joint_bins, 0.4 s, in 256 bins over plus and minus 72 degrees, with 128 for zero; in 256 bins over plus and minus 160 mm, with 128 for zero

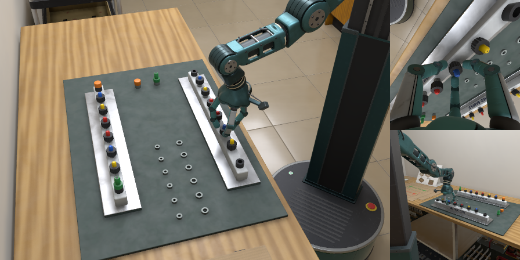R joints 31 46 34 -1 -107 -3, 514 -259 942, 20 -10 -97, 86 -45 23, 35, tips 0 -26 152, 23 13 153, -22 13 153. Torso joints 840. Base. Camera 1406 199 1804, -64 -40 -66, -54 84 0

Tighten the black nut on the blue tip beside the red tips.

125 125 135 93 145 42 61 128 128 128 128 128 128 128 128 128 128 128 128 128
